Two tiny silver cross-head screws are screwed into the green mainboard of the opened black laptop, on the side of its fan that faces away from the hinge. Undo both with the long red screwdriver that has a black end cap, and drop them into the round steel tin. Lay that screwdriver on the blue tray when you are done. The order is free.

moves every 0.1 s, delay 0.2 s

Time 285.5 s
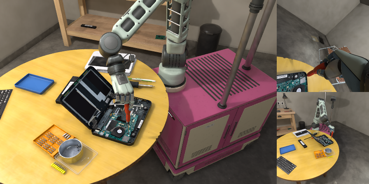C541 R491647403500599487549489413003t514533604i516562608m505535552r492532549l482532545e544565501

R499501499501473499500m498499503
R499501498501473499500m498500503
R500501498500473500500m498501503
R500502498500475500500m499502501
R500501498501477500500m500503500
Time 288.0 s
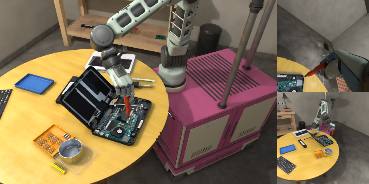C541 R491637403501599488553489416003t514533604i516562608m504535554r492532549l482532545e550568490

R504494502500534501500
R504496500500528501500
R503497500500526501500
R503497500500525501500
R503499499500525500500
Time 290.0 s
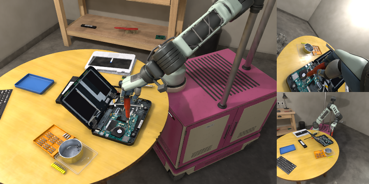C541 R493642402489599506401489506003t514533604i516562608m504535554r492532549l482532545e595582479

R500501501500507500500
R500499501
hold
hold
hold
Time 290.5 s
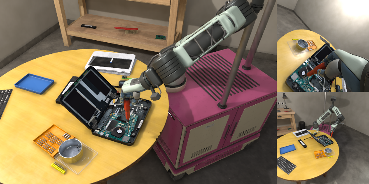C541 R493644402491599508404489525003t514533604i516562608m504535554r492532549l482532545e597590469

hold
R500500501
R500501501
R501502501
R501503501
R500503501
R500502501
hold
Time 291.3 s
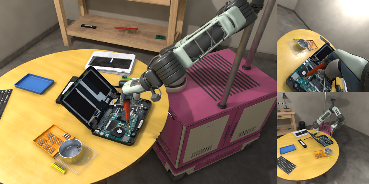C541 R493645402491599508404489525003t514533604i516562608m504535554r492532549l482532545e597590468

hold
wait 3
R500499500
R500500500
hold
hold
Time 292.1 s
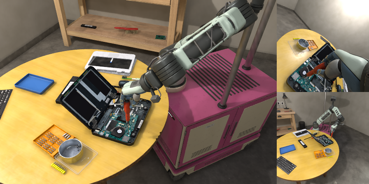C541 R493646402491599508404489525003t514533604i516562608m504535554r492532549l482532545e597591468

R501499501
R501500501
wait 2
Rm501499500
Rm501498500
Rm501497499
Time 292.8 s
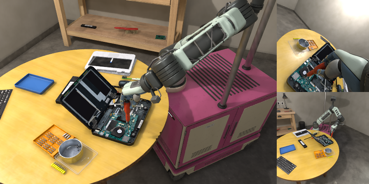C541 R493646402491599508404489525002t514533604i516562608m505534554r492532549l482532545e597591468

Rm501498499
Rm500499499
Rm499501499
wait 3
R500500502500498500500
R500500502500494500500
R501500502500488500500
R501500502500483500500
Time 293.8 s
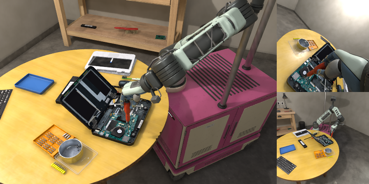C541 R493646402491599508404489524002t514533604i516562608m504533553r492532549l482532545e597591468

R500500503500478500500m500501502
R500500503500474500500m500502503
R501500503500473500500
R501500503500474500500m501502502
R500500502500474500500
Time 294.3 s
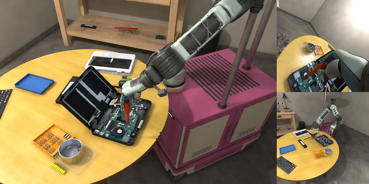C541 R493646402489599504401489490002t514533604i516562608m504534554r492532549l482532545e594581481

R500500503500473500500m501500500
R500500503499474500500
R499500503499474499500
R500500502500474499500
R499501503500474500500
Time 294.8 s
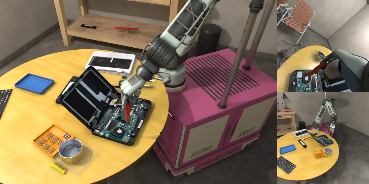C541 R493646403488599499418489444003t514533604i516562608m506535555r492532549l482532545e577568500

R499500502500474500500
R499500503500473500500m498498498
R499500503500473500500m498497498
R499500502500474499500m498497498
R499501501500473499500m498498498
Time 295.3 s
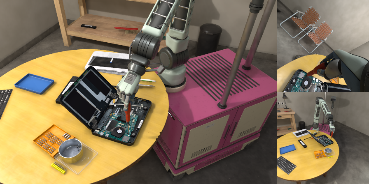C541 R492647404490599493454489412003t514533604i516562608m505535555r492532549l482532545e553561515

R499501500500473500500m499499498
R499500500499473500500m501501499
R498501499499473499500
R498501499500474499500
R498501499500473500500m501502503
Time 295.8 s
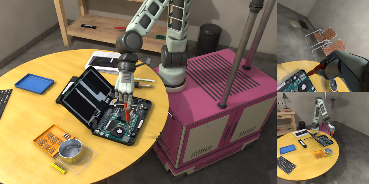C541 R492647404494599489501489401002t515533604i516562608m503532552r492532549l482532545e548562513

R499501499500473500500m501502503
R499501499501474499500m501502503
R499501499501474499500m501501503
R499501499500473500500m500500501
R499501498500473500500m499498500
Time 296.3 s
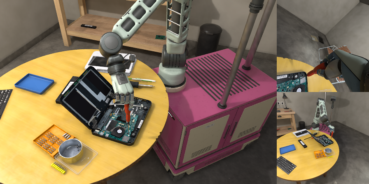C541 R491647403500599488548489413003t514533604i516562608m505535555r492532549l482532545e544565500

R499501498501474499500m498498497
R499501499501476499500
R500501499500480500500m498499496
R500501499500485500500m499499497
R500501500501491500500
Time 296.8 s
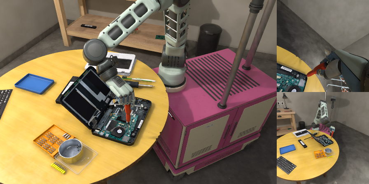C541 R490647402506599489582489444002t515533604i516562608m504534554r492532549l482532545e539571485

Rm502500499
hold
R501501500
hold
Rm499501503
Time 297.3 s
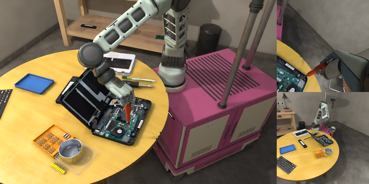C541 R490647402507599490590489458002t515533604i516562608m505533552r492532549l482532545e537574481

Rm499501504
R500498501
R500496501m499501504
R501493501m500500502e504501496
R501491501500501500500m500499500e507501496
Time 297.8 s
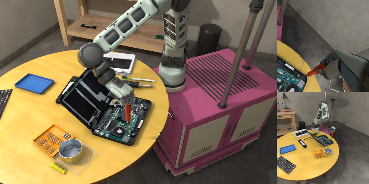C541 R490646402507599490590489458003t514533604i516562608m504534555r492532549l482532545e537574481

R501491500500507500500e510499500
R501490502500515500500e515494508
R502487503500530500500
R503484504500543500500
R504483505500549500500
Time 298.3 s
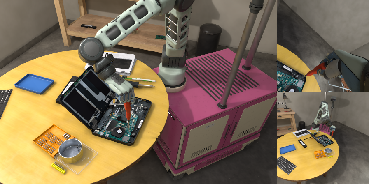C541 R490643402506599490585489448002t514533604i516562608m504533556r492532549l482532545e542573482

R504485504500548500500e515480561
R503488503499543500500e506485555
R503491502499538501500e502490546
R504493501500534501500e499494536
R503494500500529500500e497496526
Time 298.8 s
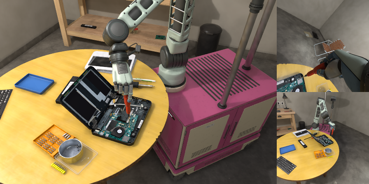C541 R491636404498599489519489402002t514533604i516562608m504533555r492532549l482532545e551563509

R503496500500526500500
R503498500500524500500
R503497499500523500500
R502499499500525501500
R502500499500527501500e516501490
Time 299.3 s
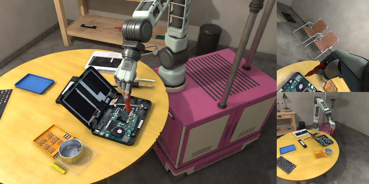C541 R492634404492599492466490406002t514533604i516562608m504533555r492532549l482532545e550561522

R502500498500527500500e530503480
R502501498500529500500
R502504499500535501500
R503506498500541501500
R502509497500545500500e563535432
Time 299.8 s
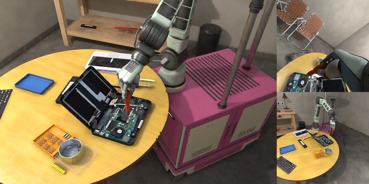C541 R493634403489599496426490433002t514533604i516562608m504533555r492532549l482532545e562562514

R501512497500548500500e550544427
R501513497500546500500e534545431
R501513498500541500500
R500511499500532500500
R500507499501523500500
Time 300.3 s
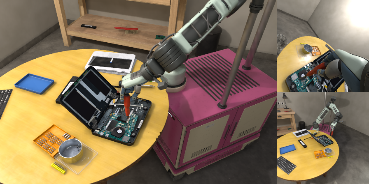C541 R493639402489599505401489509002t514533604i516562608m504533555r492532549l482532545e592581479

R500504500501515500500
R500501501500508500500
R500499501
hold
hold
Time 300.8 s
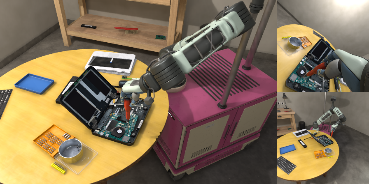C541 R494643402492599509412489546002t514533604i516562608m504533555r492532549l482532545e594593463

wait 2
R501500501
R501501502
R501502502
R501503501
R501503501
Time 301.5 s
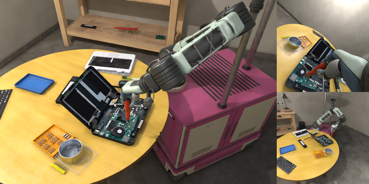C541 R494644402492599509412489547002t514533604i516562608m504533555r492532549l482532545e594594463

R501501501
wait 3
R501499501
hold
R501500501
hold
hold
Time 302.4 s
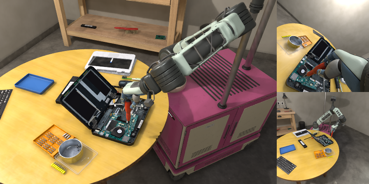C541 R494646402492599509412489547002t514533604i516562608m504533555r492532549l482532545e595594462

R500500501
hold
hold
Rm501501497
Rm501501496
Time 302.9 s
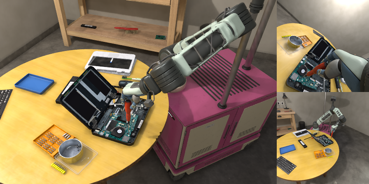C541 R494646402492599509412489547002t514533604i516562608m504533555r492532549l482532545e595594462

Rm502500495
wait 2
Rm499500502
R501500501
R501500501500499500500
R500500501500497500500
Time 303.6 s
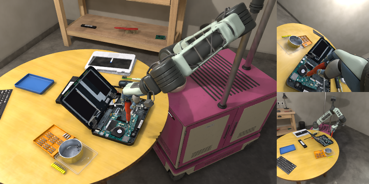C541 R494646402492599509412489547002t514533604i516562608m506534551r492532549l482532545e595594462

R500500502500493500500m499500503
R501500502500488500500m499500504
R501500503500483500500m499500504
R500500503499480500500
R500501503499478499500m500501501
